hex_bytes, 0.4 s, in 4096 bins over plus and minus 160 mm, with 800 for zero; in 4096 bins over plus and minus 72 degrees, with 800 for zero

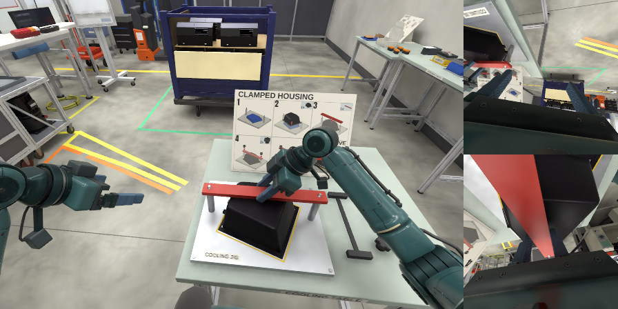R 82 443 378, -52 85 6, -10 1 -99, 36. L -254 356 312, 31 74 60, -89 0 46, 110. Base. Head -9 40. Camera 564, 0 64 77, 100 0 0

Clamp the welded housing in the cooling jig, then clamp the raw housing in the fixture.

82A80084880B8007F97C67C984D85F7A09046EE000800800800800800
